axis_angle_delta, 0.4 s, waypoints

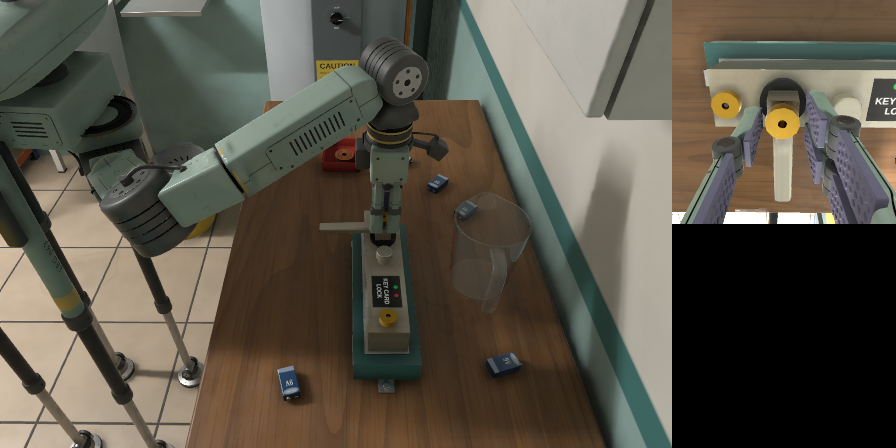R 735 -123 151, 0 0 -100, 9 -100 0, 33. Base. Camera 730 -742 702, -9 73 -68, 99 10 -2

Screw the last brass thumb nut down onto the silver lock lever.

position: 0.0 0.0 0.0; rotation: 0.00 0.00 1.00 51.9
base: 0.0 0.0 0.0
